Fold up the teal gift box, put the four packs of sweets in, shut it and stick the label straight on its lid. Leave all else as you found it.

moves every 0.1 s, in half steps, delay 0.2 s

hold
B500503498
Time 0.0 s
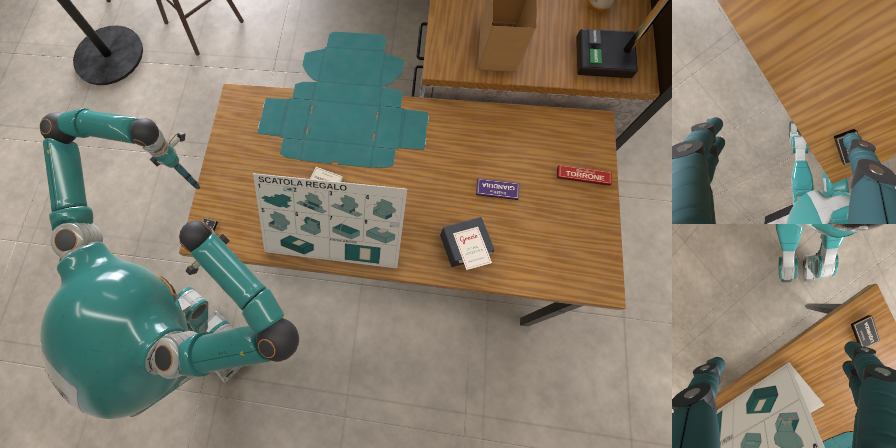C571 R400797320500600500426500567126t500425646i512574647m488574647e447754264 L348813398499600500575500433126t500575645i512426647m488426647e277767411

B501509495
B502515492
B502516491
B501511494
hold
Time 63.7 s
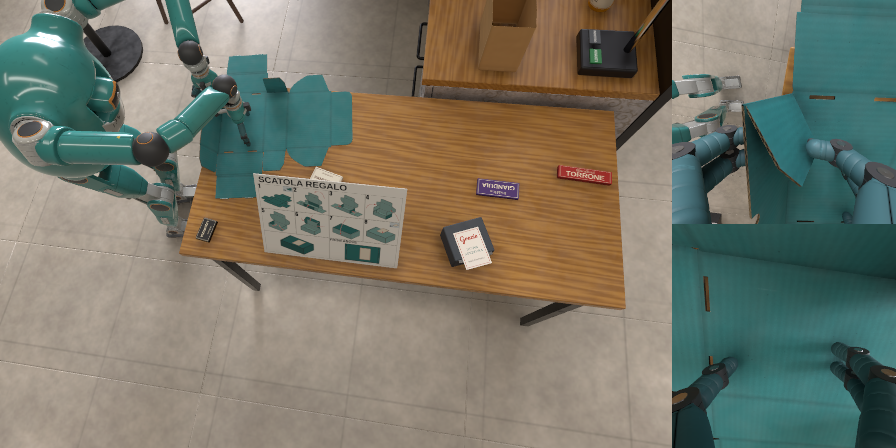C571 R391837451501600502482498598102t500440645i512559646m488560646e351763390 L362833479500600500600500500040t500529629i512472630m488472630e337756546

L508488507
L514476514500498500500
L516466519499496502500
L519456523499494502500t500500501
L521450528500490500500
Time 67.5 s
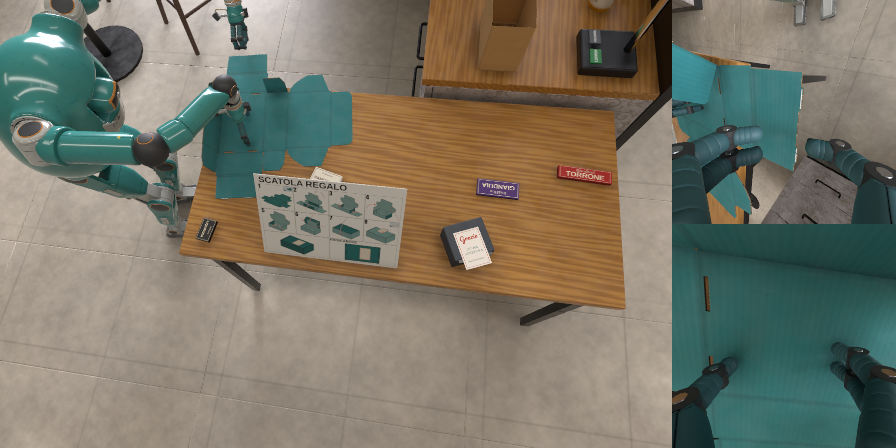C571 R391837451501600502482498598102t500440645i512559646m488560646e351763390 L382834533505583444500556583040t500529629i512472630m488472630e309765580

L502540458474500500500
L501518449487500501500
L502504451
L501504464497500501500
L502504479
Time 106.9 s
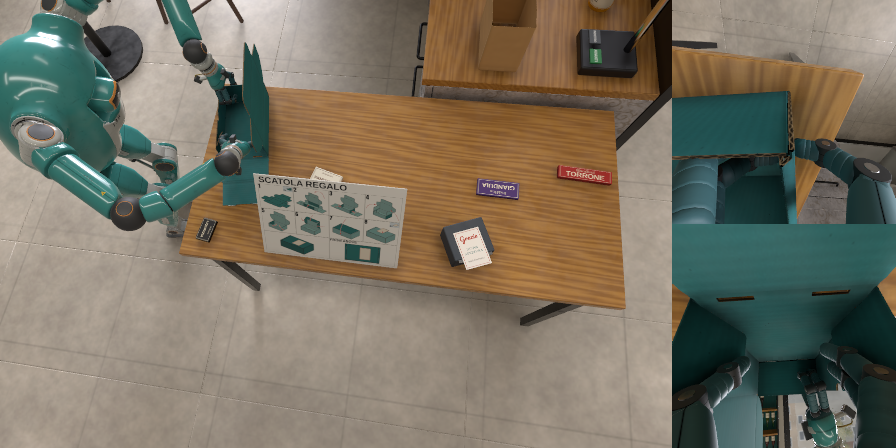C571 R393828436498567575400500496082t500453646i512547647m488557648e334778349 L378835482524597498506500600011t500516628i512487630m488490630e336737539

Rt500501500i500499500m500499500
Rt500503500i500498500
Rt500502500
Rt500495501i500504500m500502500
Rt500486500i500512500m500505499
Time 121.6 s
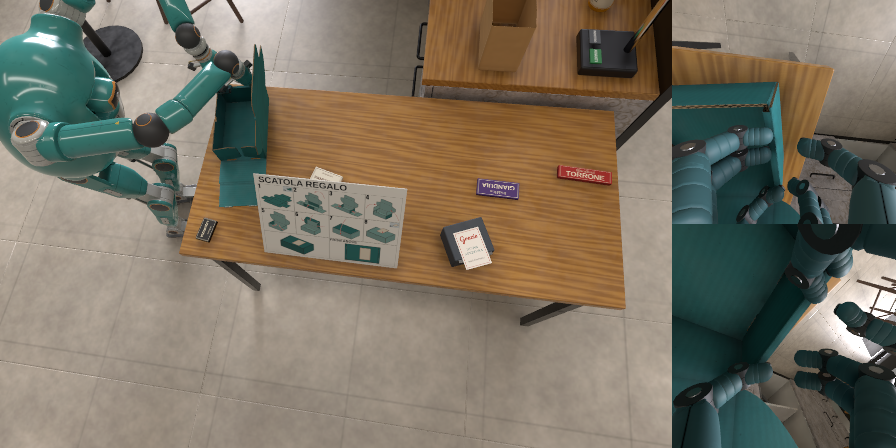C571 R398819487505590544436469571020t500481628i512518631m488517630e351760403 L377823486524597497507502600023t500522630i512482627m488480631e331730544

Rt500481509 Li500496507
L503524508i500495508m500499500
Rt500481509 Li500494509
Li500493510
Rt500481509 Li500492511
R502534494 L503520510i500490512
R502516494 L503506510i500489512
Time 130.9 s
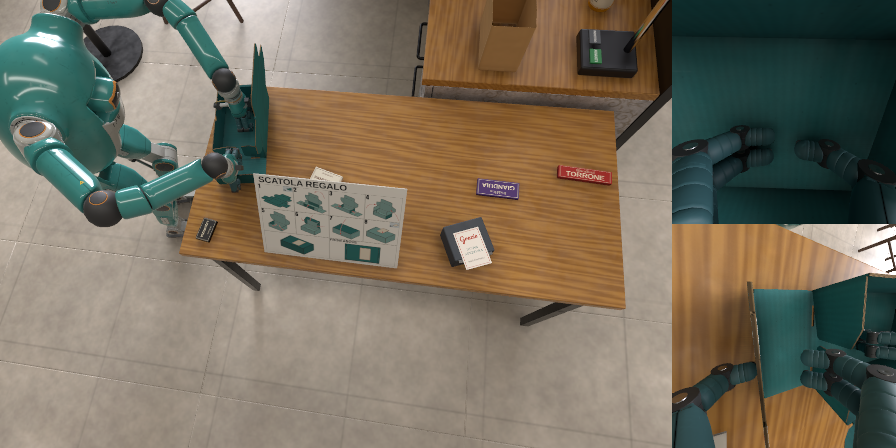C571 R391828405500592539497461592041t500465631i512523631m488523631e331755344 L391844460507600499501501600018t500518626i512484627m488483629e343755513

R502508490493500497500i500495500m500495500
R500510489493500497500i500495500m500495500
R499510491493502497500i500495500m500495500
R500508489493502497500i500495500m500495500
R502508490493500497500i500495500m500495500
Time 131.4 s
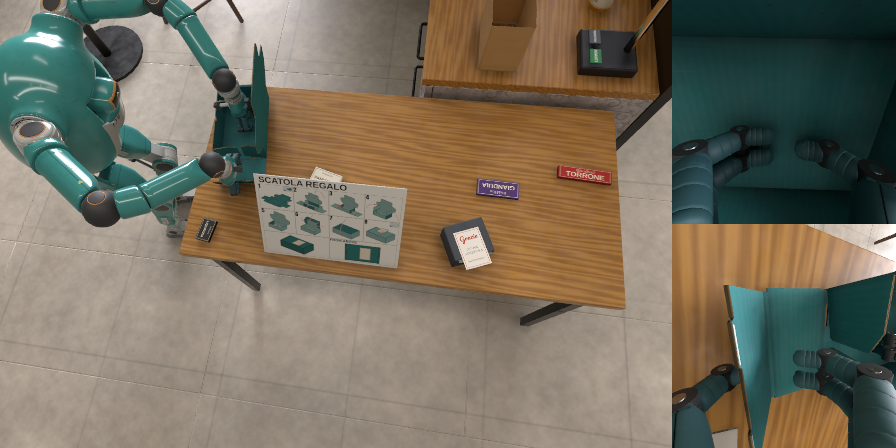C571 R391830402503595532496468595033t500466631i512516631m488515631e331754343 L391844460507600499501501600018t500518626i512484627m488483629e343755513

R502510490493500497500i500495500m500495500
R499510491493502497500i500495500m500495500
R499508491494502498500t500500501i500495500m500495500
R500506494496500499500i500495500m500495500
Rt500504499i500497498m500497498
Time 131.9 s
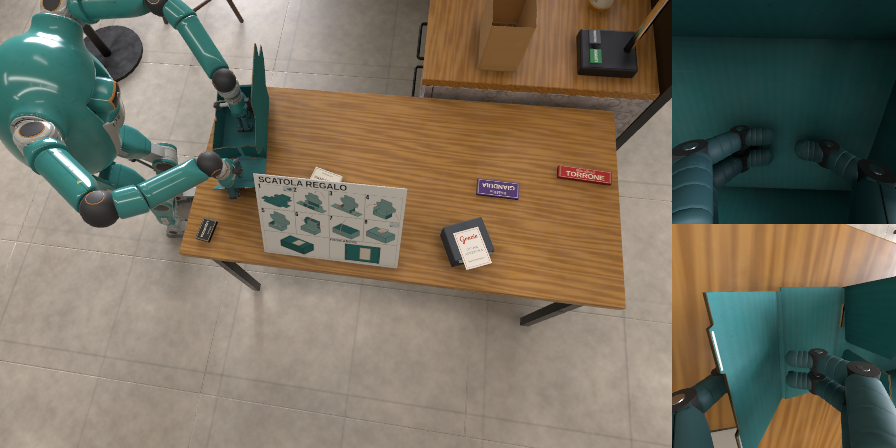C571 R390832399506596526497475597025t500466631i512509631m488508631e330753343 L391844460507600499501501600018t500518626i512484627m488483629e343755513

R503500499t500512495i500494495m500494495
R503486503497500501500t500518492i500490493m500490493
R503472510496500500500t500516492i500490494m500490494
R503460519489500500500t500515493i500489496m500489496
R501452524483500500500t500512496i500489497m500490497
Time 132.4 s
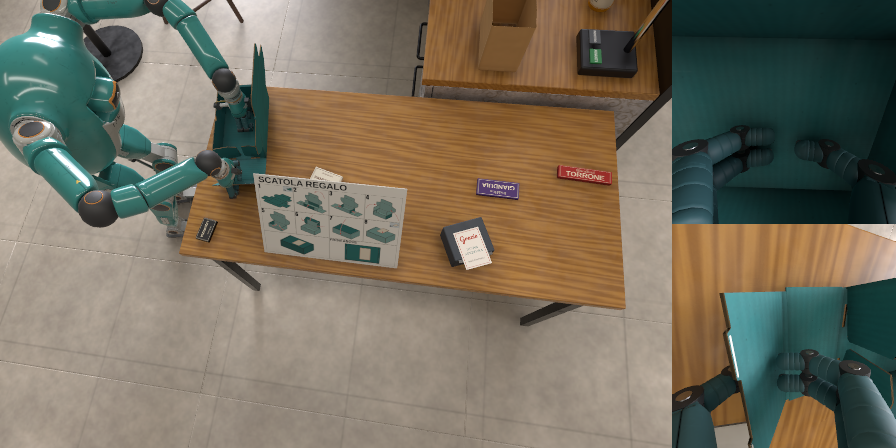C571 R390830399506597523497477597001t500480626i512499625m488498625e330751343 L391844460507600499501501600018t500518626i512484627m488483629e343755513

R503452531475500499500t500512495i500489496m500490496
R503458536468500498500t500514493i500489493m500490493
R502464539466500499500t500515492m500490492
R503470542464500499500
R502476548467500498500i500489491m500489491
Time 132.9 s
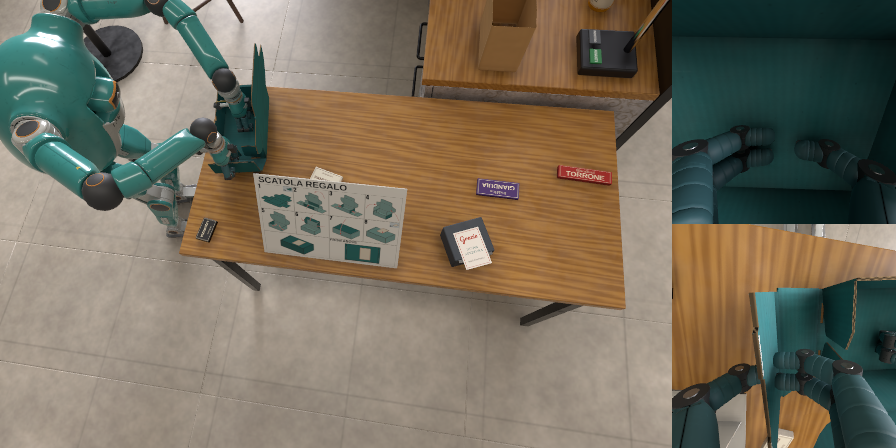C571 R390819407507600503497497600000t500482628i512497629m488497629e335745351 L391844460507600499501501600018t500518626i512484627m488483629e343755513

R502482555473500498500
R502486550485500500500
R502494539
R501502520
R501504509500498500500
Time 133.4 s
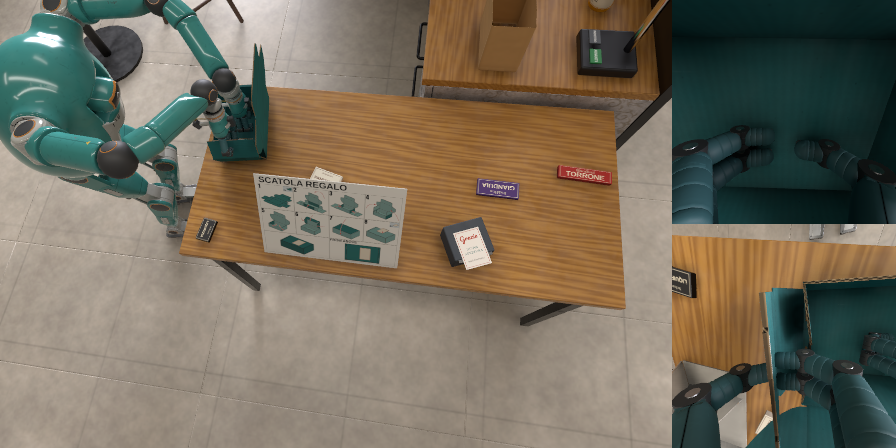C571 R390814419508598481497519598000t500483628i512498629m488497629e344740370 L391844460507600499501501600018t500518626i512484627m488483629e343755512

hold
hold
R502508501t500510495i500491493m500491493
Rt500504498i500497498m500497498
Rt500499500i500501500m500501500
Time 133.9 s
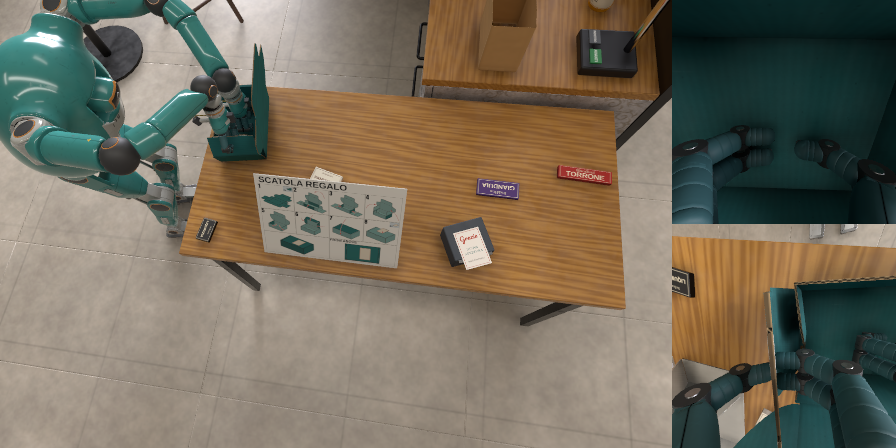C571 R390813421508598480497520598000t500483628i512498629m488497629e345740373 L391844460507600499501501600018t500518626i512484627m488483629e343755513

Rt500498500i500502500m500502500
Rt500497500i500503500m500503500
Rt500496500i500504500m500504500
Rt500490501i500519501m500519501
Rt500483502i500523501m500523501
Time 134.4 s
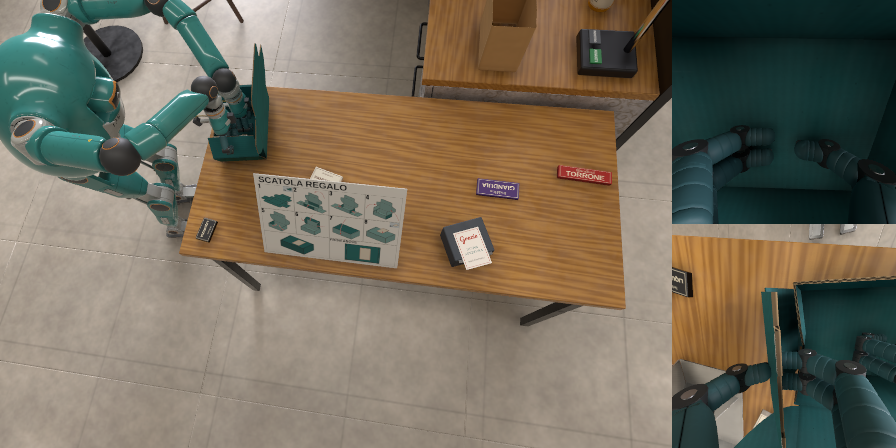C571 R390814421508598481497520598004t500479628i512500629m488500629e345740373 L391844460507600499501501600018t500518626i512484627m488483629e343755513

Rt500478509i500525501m500525501
Rt500481510i500518501m500518501
Rt500487507m500511500
Rt500495504i500505500
R502500501500502500500t500501502
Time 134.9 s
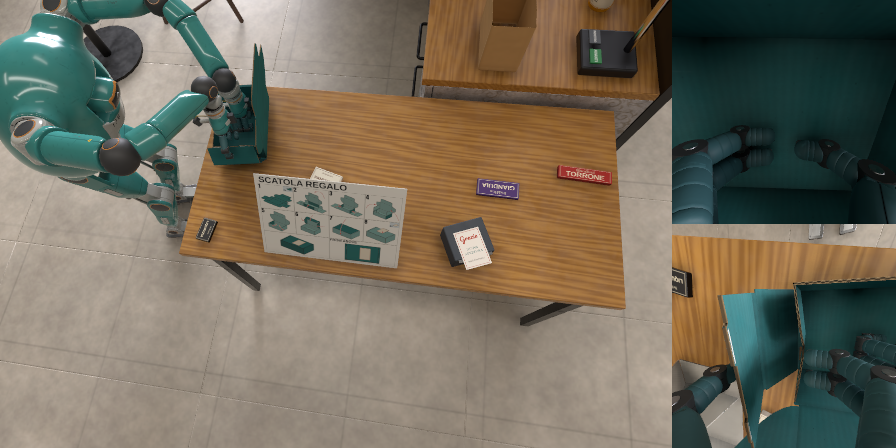C571 R390814421508598481497519598062t500451639i512530631m488530631e345740372 L391844460507600499501501600018t500518626i512484627m488483629e343755513

R499486497503510497500t500506500
R496470494507518494500t500508498e488478482
R497460481514514491500t500510496e475474456
R498458467521504489500t500509496e461480429
R499458463530500488500t500505499e451486416
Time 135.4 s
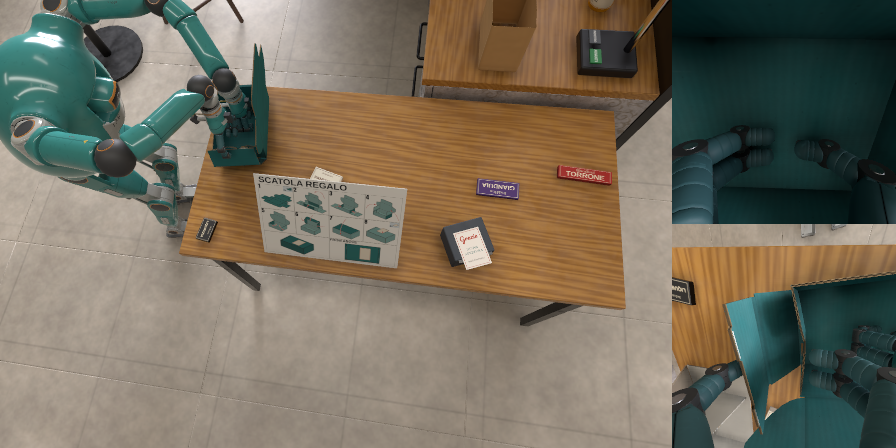C571 R389810420510598484505516599059t500456639i512532631m488532631e343738370 L391844460507600499501501600018t500518626i512484627m488483629e343755513

R497468464536500491500t500501501
R490488455544498498500t500500499
R482508441552496505500t500502496
R480514436557496508500t500504495
R480516436557496508500t500504495
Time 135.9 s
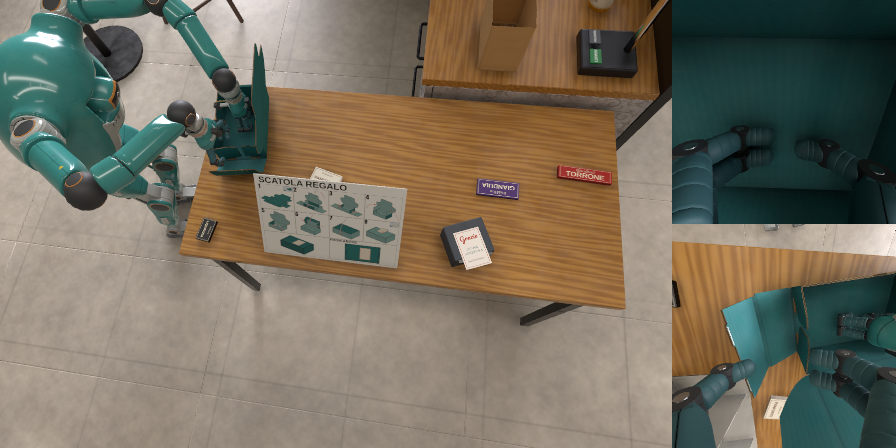C571 R387802410516597517505482598053t500462636i512532631m488532631e330736348 L391844460507600499501501600018t500518626i512484627m488483629e343755512

R481524434558498506500
R481538432556498505500
R484556431553498502500t500500499
R489572442548498498500t500500499
R493588469533500498500
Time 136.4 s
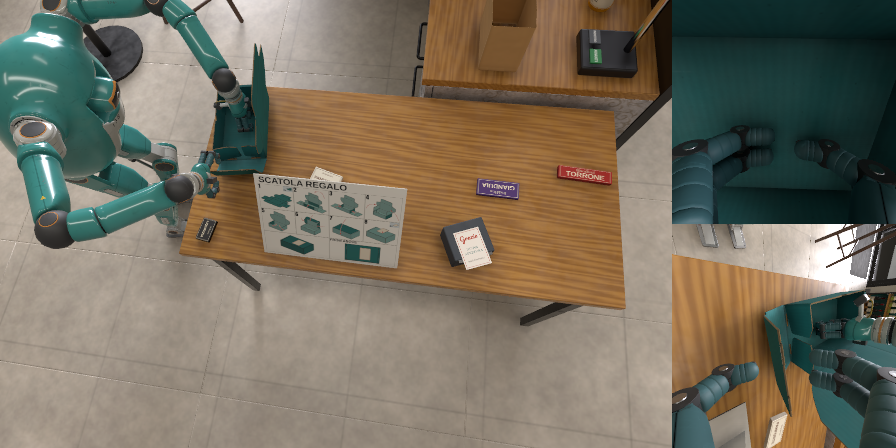C571 R381808392511576564505436576048t500467630i512532631m488532631e310746327 L391844460507600499501501600018t500518626i512484627m488483629e343755513

R500590506518500498500
R504566551e528532511
R505536579e534514518
R506512578
R507502559
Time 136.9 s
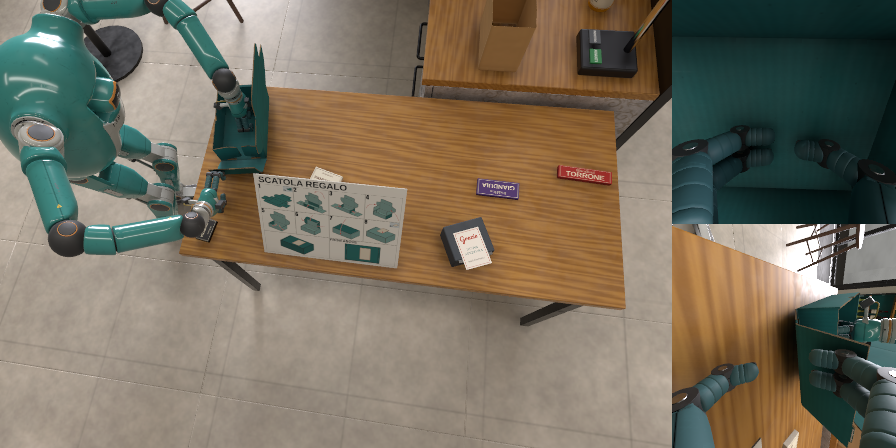C571 R380828393512561578504421561048t500466630i512532631m488532631e310758326 L391844460507600499501501600018t500519626i512484627m488483628e343755513

R504504551500500500500
R504500549503500499500
R504496549506500500500
R504488549506500500500
R506482545500500500500i500501501
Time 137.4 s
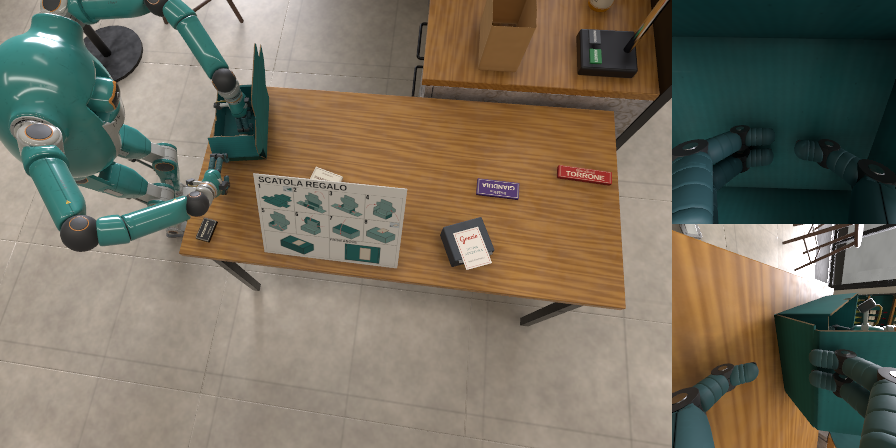C571 R381828409512560579503420560048t500466630i512532630m488532631e316760329 L391843460507600499501501600018t500518626i512484627m488483629e343755513

R507476543491500501500
R504478545482500502500
R501484548478500502500
R499494547470500499500i500504502
R500502539465500495500i500504502
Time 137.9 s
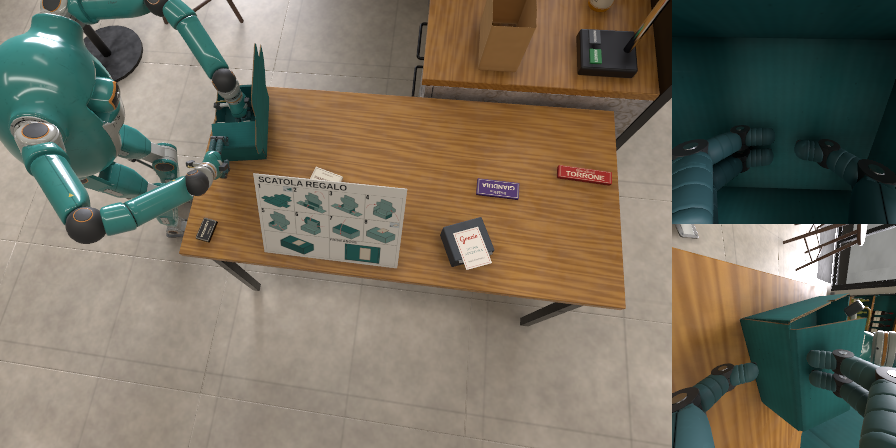C571 R382822421512565576504424565047t500466630i512530629m488532631e321756334 L391843460507600499501501600018t500519626i512484627m488483629e343755513

R501506524464502494500
R499508513463502496500
R500510511463502496500
R499512508464502494500t500502500i500500501e529442563
R500514506464500494500t500503500e530444572
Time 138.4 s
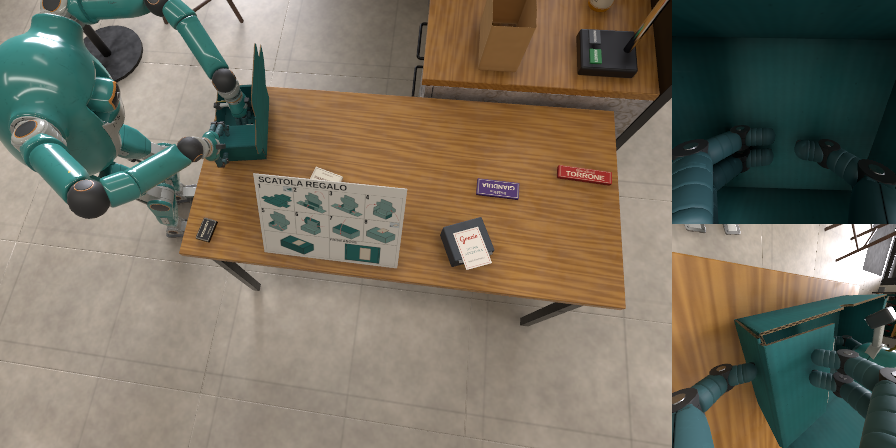C571 R381823428515584552502447585051t500465629i512534631m488532631e329741345 L391843460507600499501501600018t500519626i512484627m488483629e343755513

R500516504463500496500i500499501e528452571
R501516503461500495500t500503500
R499520502461500495500i500499500
R499522502463500496500i500499500
R502520501467500498500
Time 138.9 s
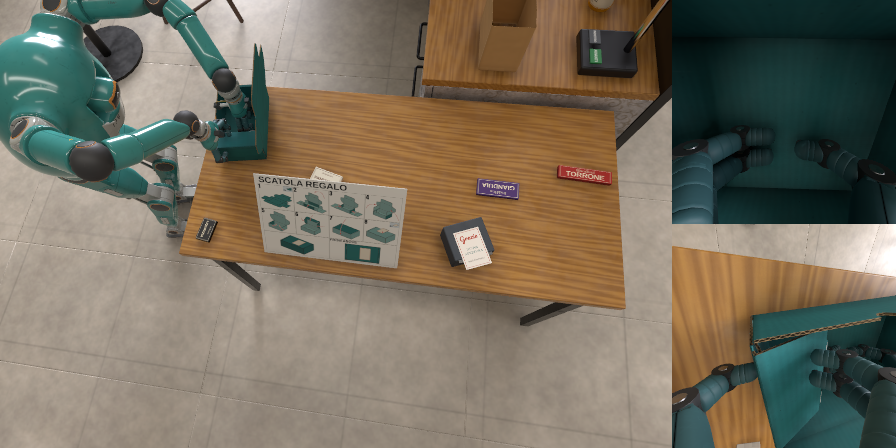C571 R381826429520596521500478598048t500467629i512533631m488532631e336728363 L391843460507600499501501600018t500519626i512484627m488483629e343755512

R502514501478500500500i500499500
R502508501491500501500
Ri500498500
hold
Rt500500501i500499500m500496500
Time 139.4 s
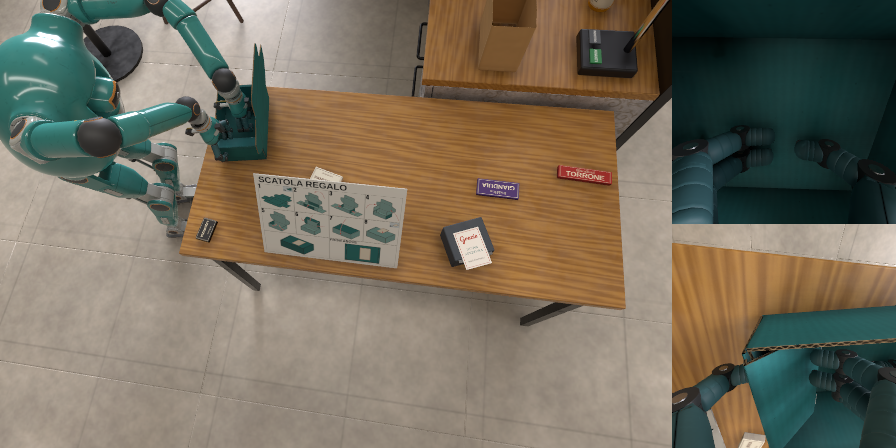C571 R380829428522598502500498600048t500467629i512533631m488532631e340724377 L391843460507600499501501600018t500519626i512484627m488483629e343755512

R501506498t500499501m500495500
R501506496m500495500
R502506494m500495500
R502506494m500495500
R501506496t500503499i500498499m500498499
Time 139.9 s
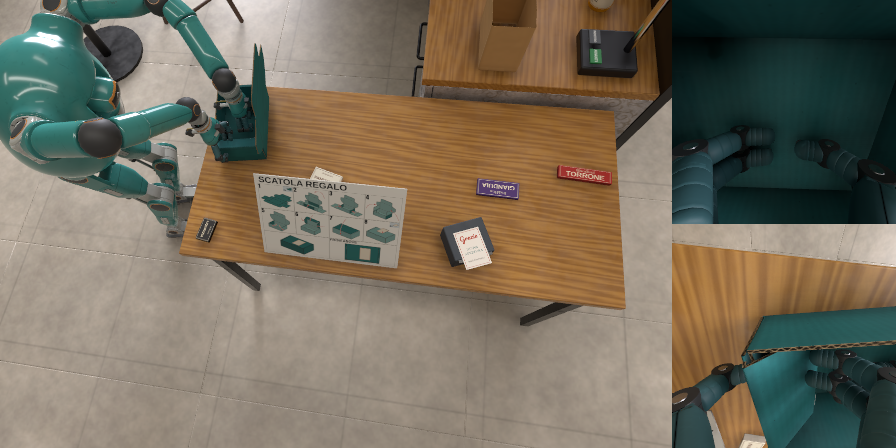C571 R380829428521598502500498600046t500466630i512532631m488527631e340725377 L391843460507600499501501600018t500519626i512484627m488483629e343755513

R501506496t500504499i500497499
R500506494t500504498i500497499m500498499
hold
R502506494499500497500t500503499i500496499m500495499
R502506494t500502500i500496500
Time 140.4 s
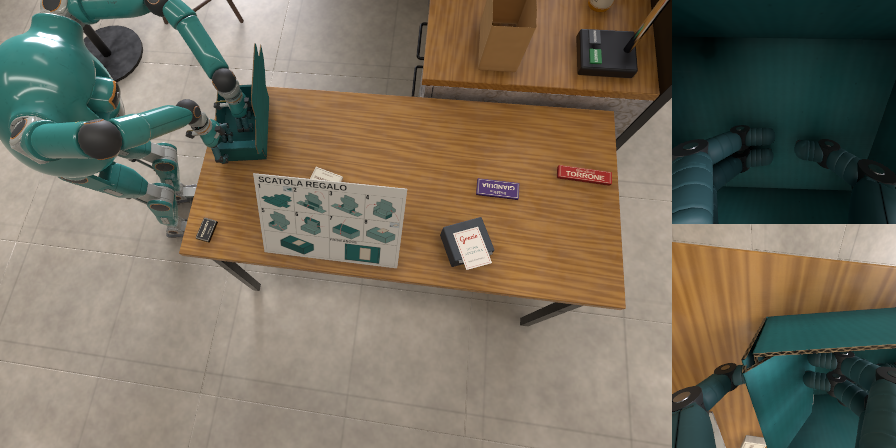C571 R380830427521598502500498600041t500470629i512530630m488526630e340725376 L391843460507600499501501600018t500519626i512484627m488483629e343755513

R502504494t500502500i500497500m500496500
R502504494t500502500e500506489
R502504494t500502500i500498500m500496500e502514484
R502504494t500502500i500497500m500496499e502512484
R502504494t500502500e498510488
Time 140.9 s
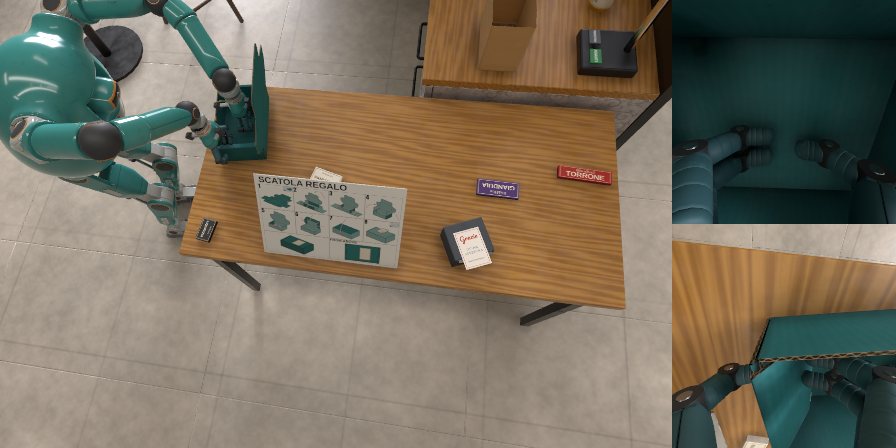C571 R380831426523597502499498600036t500472629i512527630m488524631e340726375 L391843460507600499501501600018t500518626i512484627m488482629e343755513

R502504494m500495499e500506494
R502504494t500502500i500498500e499498497
Ri500498500
Ri500498500m500495499
Rt500501500i500498500 L503502499500500500500
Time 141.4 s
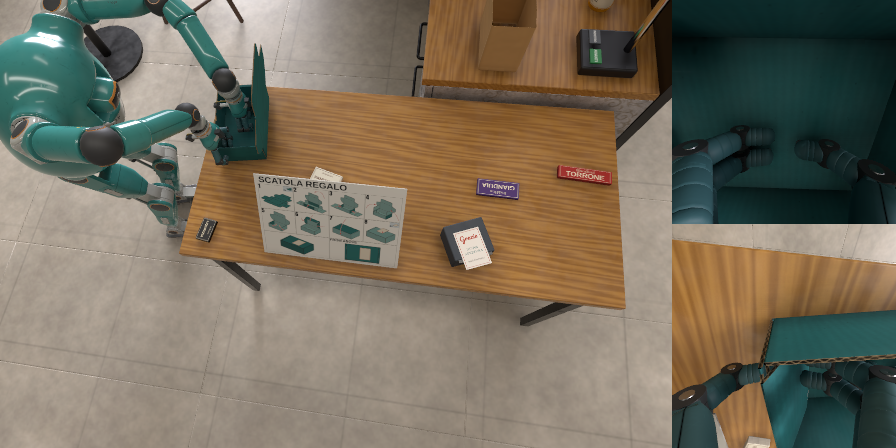C571 R380832425523597502500498600032t500475629i512525630m488523631e340728373 L391843460507600499501501600018t500518626i512484627m488482629e343755513

Rt500502500m500495499
Ri500498500m500495499 L502504501
Rt500502499i500498499
Rt500502499i500498499
Rt500503499i500497499m500495498 L499508504
R500504500t500504499m500494498 L495518507502500501500
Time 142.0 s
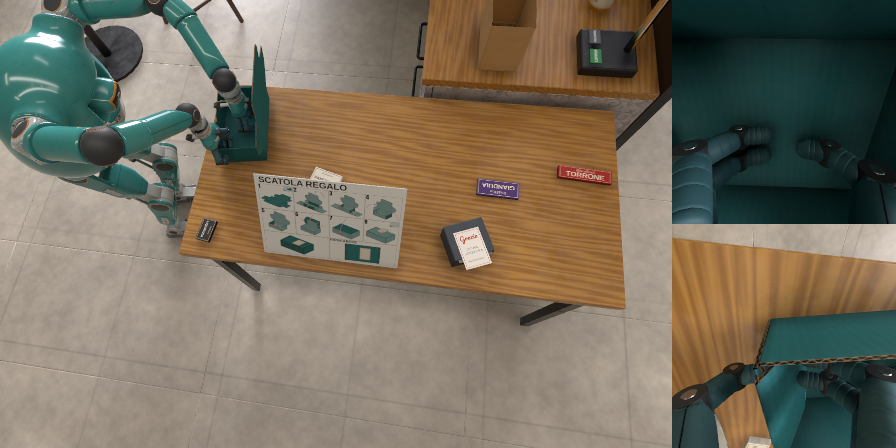C571 R380831425523597502500498600027t500477629i512522630m488520631e340727373 L392843460507600498501502600022t500520628i512482629m488480630e343755513

R498506499i500497500 L493526512504502501500
Rt500505498m500494498 L493528512
R496508500t500505498i500497499m500493498e502496507
R491516505499498502500i500496499e499462558 Lt500501502e502514501
R496512500496500499500t500506499i500496499m500493498e490430606 Li500500503m500501501
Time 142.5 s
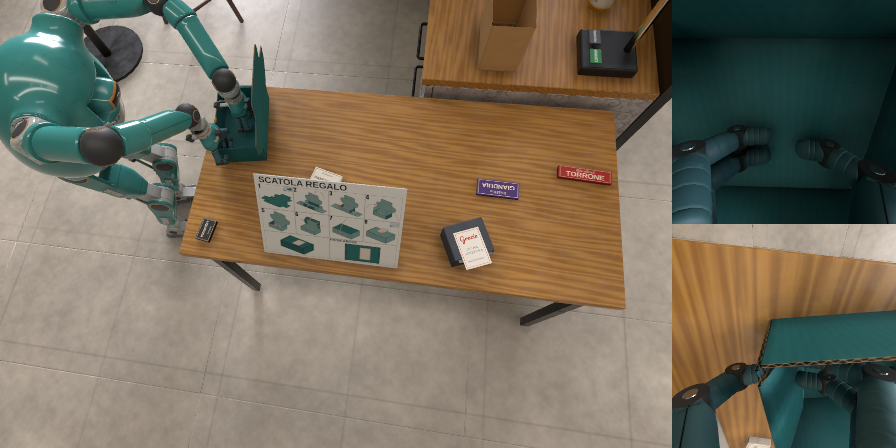C571 R380832425523597502500498600023t500479628i512520630m488518630e340727373 L392843460508600499502501600022t500519627i512481628m488480629e343755513

R504504495t500507498m500493498e489448582 Lt500500502
R506502496i500496499e495482535 L492526510504500501500i500501502m500502500
Rt500508497i500495498m500491497e500498506 Lt500500501
R504502500499500497500 Lt500500502
Rt500508498i500494498m500490496 Lm500501501
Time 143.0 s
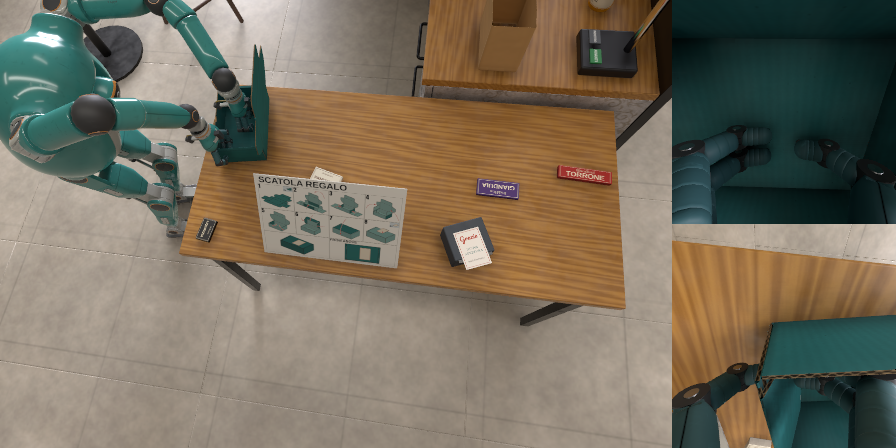C571 R379833425524597501499499600020t500480628i512518629m488517630e339717388 L391843460508600499501501600020t500518627i512481627m488481629e343755513

Rt500508497i500493497m500489495
L495520507i500503503m500503501
Rt500509497i500492497m500489495 L499492508502504501500t500498501i500505502m500505500
Rt500510496m500488494 L503458510502508501500t500495499i500506501m500506499
L508426507500508500500m500504499
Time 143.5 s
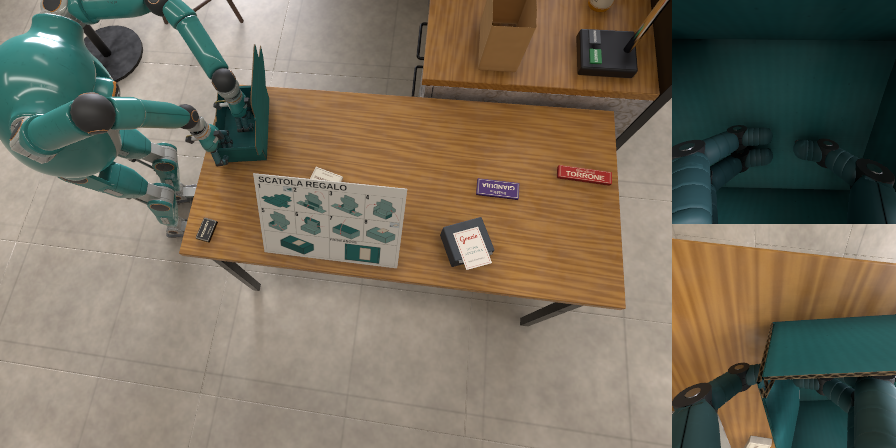C571 R379833424525597500499500600018t500481628i512517629m488516631e338717389 L391843460507600499501501600019t500518627i512481627m488482629e343755513

Rt500511496i500491496m500487494 L507416503500508500500t500503502i500497502m500496502
L507418503500508500500
Rt500512495i500490495m500486493 L507424498500510500500t500505503
L504454495497510501500
Rt500513494i500489494m500485491 L501486496i500499500
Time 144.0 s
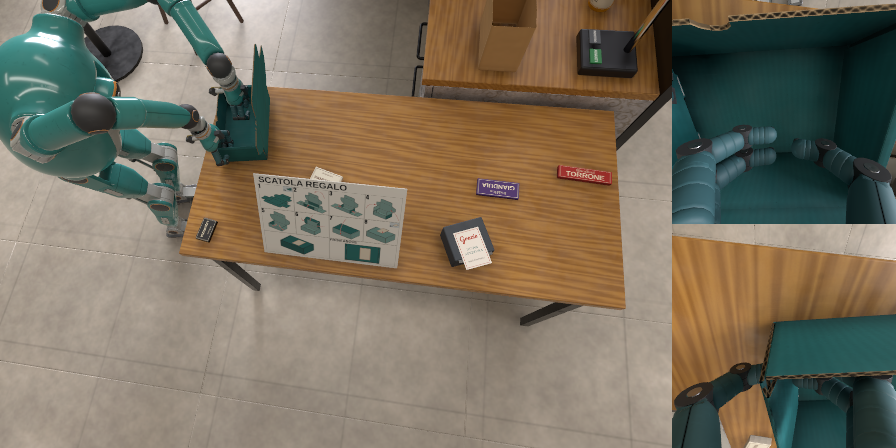C571 R380833424525597500499500600015t500483628i512515630m488515631e338717389 L393824462507600499509500600017t500518629i512483631m488483630e341743516

L501502498
Rt500513493i500489494m500484491
R500500500 L500500500
L500496496498504499500
Rt500514493i500488494m500483490e501504492 L499490480493512497500
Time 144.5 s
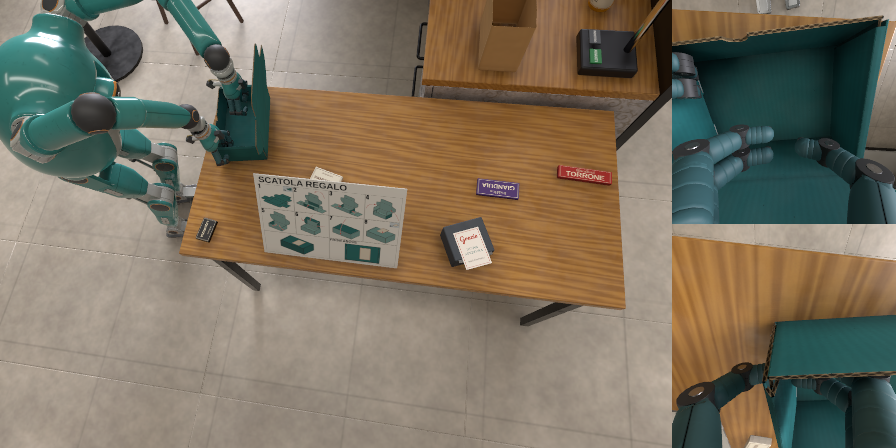C571 R380833424525597500499500600013t500484628i512514629m488514631e338717389 L393820461507600498513501599020t500519630i512482631m488482631e341743516

L496486460486522497500
L496482445480532496500
R500500500 L495478436474540496500
Rt500510495i500491494m500486490 L494480433472544495500
Rt500508496i500492495m500487491 L495480431474544496500
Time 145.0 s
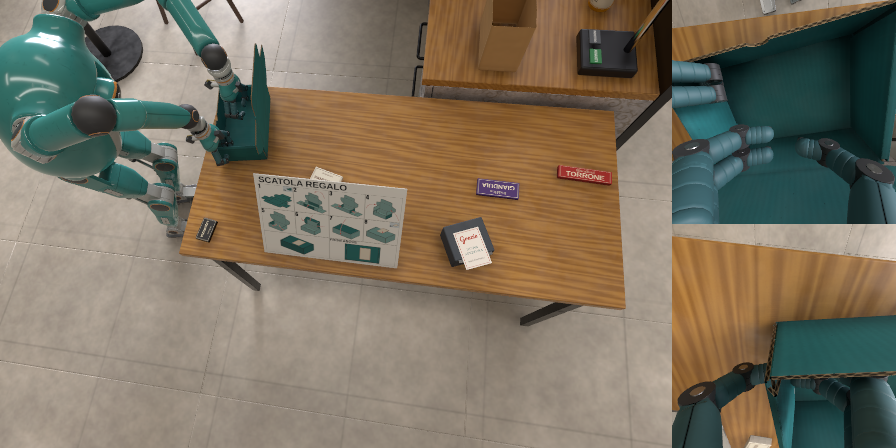C571 R380833424525597500499500600011t500485628i512513630m488513632e338717388 L393816453508599487529510595020t500519630i512482631m488482631e341743517

L496480428474542496500
L499488422475538497500
L503500417482528497500
L506510420488518497500
L507516434494508500500
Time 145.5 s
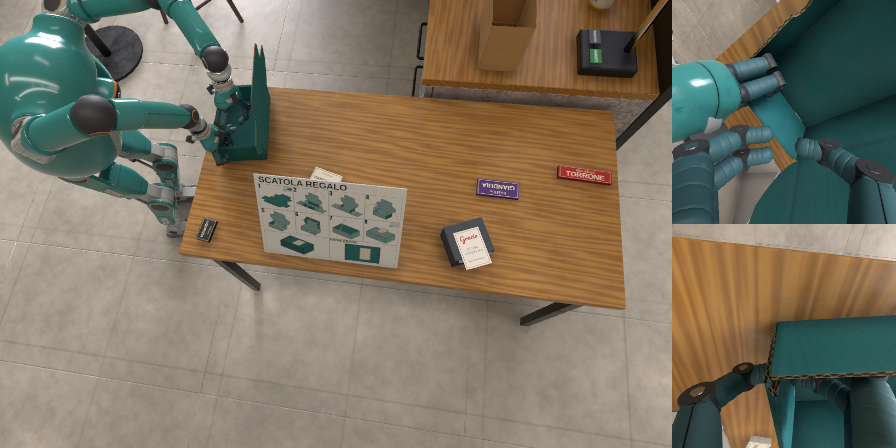C571 R380833425525597500499500600011t500485628i512513630m488513632e338717388 L392811431501592460565530570020t500519630i512482631m488482631e343752508

L506516457
L504510480
hold
L500500500
hold
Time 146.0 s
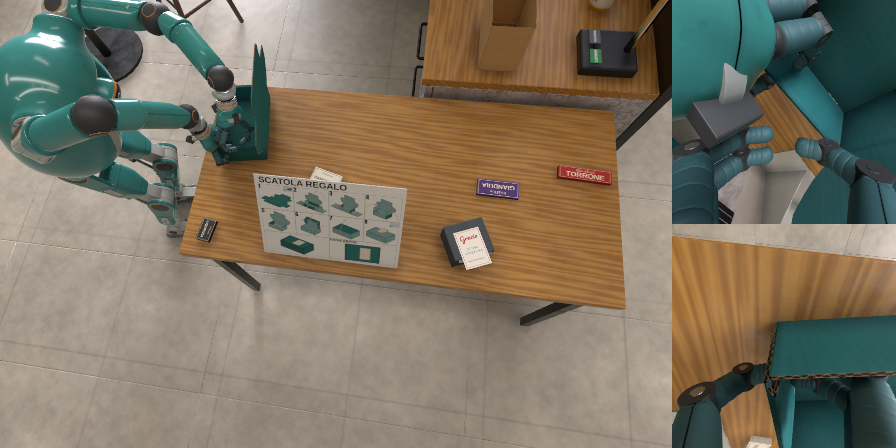C571 R380833424525597500499500600011t500485628i512513630m488512632e338717388 L394813418498590456569533565020t500519630i512482631m488482631e341757496

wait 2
R499502497t500508497e499496508 L497500501
R497502497e498494510
Re499496508 L499500502
hold
Rt500509497m500486490
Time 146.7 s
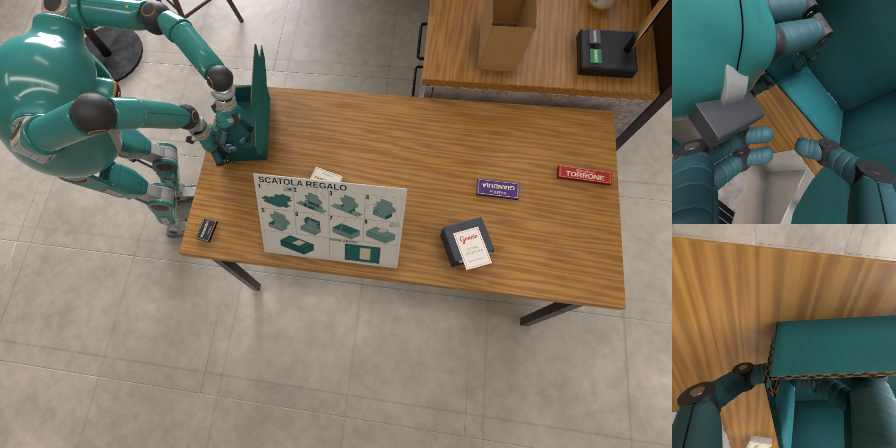C571 R380833424525597500499500600011t500485628i512513630m488512631e338716389 L393813418499590456569533565020t500519630i512482631m488482631e341756497

hold
R500500500499498502500t500510496i500491495
R499502502499496502500t500512495i500490494m500484489e503508486
R499502502500494500500t500510496m500485490e504512480
R500502500500492500500t500511495m500484489e503510482
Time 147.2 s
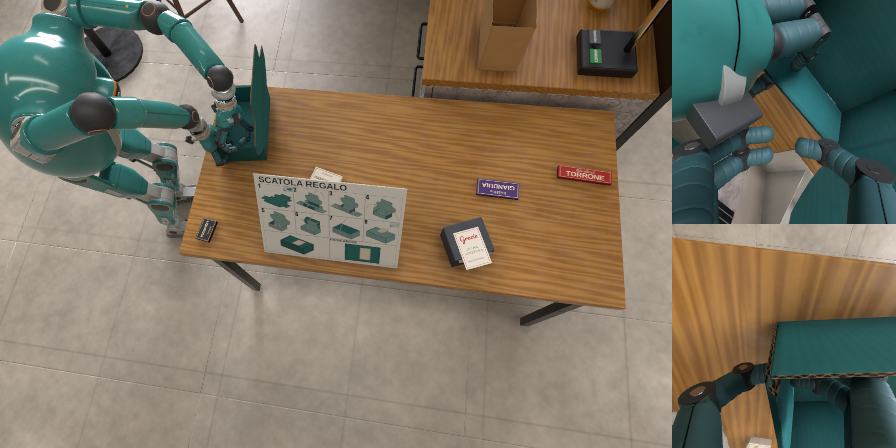C571 R379833424524597500498500600010t500485628i512513629m488512631e338717389 L393813418499590456569533565020t500519630i512482631m488482631e341756497

Rt500512494i500489493m500484488e501506486
Rt500514494i500487493m500483488
hold
hold
hold
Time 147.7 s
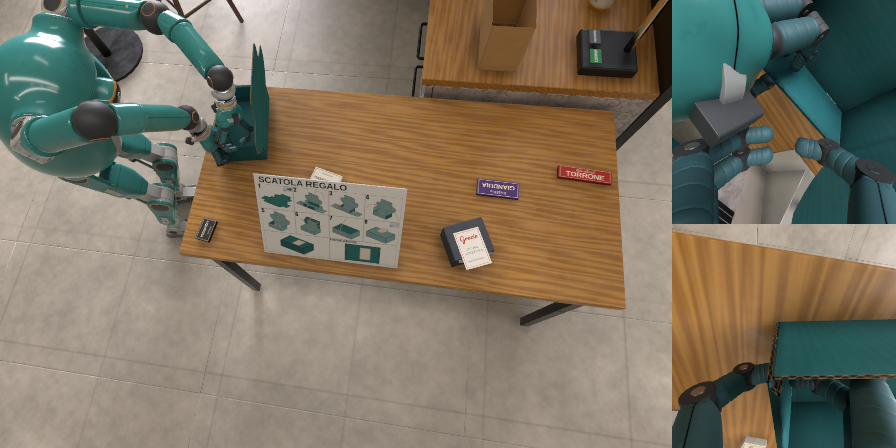C571 R379833424524597501495500600009t500486628i512512629m488511631e339719385 L393813418499590456569533565020t500519630i512482631m488482631e341756497

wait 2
L509508499500494500500
L520516499500486500500
L524524499500482500500
L522526498500484500500
L513524501500490500500
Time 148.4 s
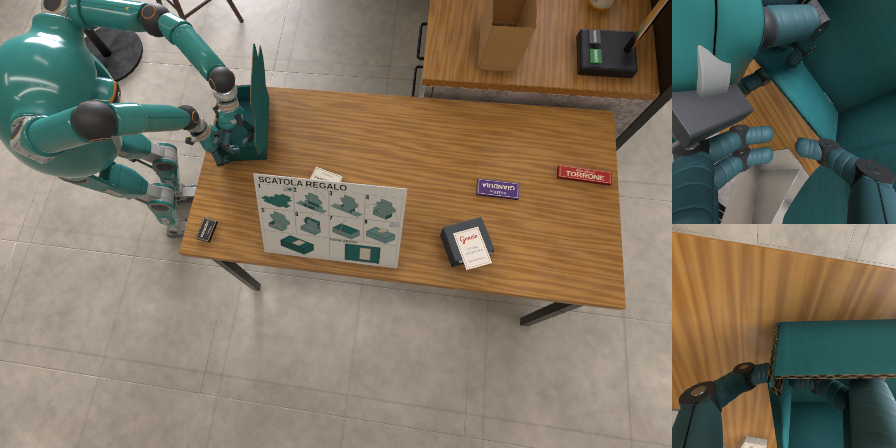C571 R379833424524597501495500600009t500486628i512512630m488511631e339719385 L396816418502590456563533570020t500519630i512482631m488482631e341758495

L504518501
L501510503
hold
L500504500
L500504500500500500500
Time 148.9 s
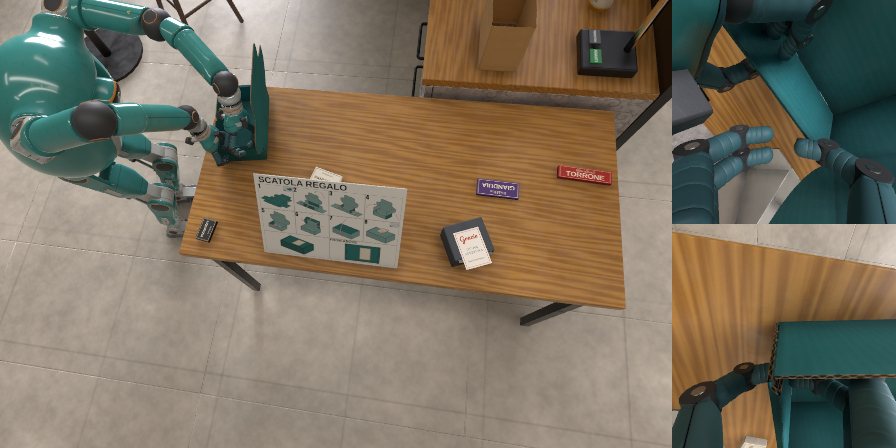C571 R379833424524597501495500600008t500486628i512512630m488511630e339719385 L398820418504590456560533573019t500518629i512482631m488482631e341760494

hold
Lt500502501
hold
Lt500503502
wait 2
Rt500507497i500494496m500491494 Lt500503502
Rt500499500i500499500m500499500
Rt500498500i500501500m500501500
Rt500497500i500503500m500503500 Lt500504502
Rt500498500i500503500m500503500
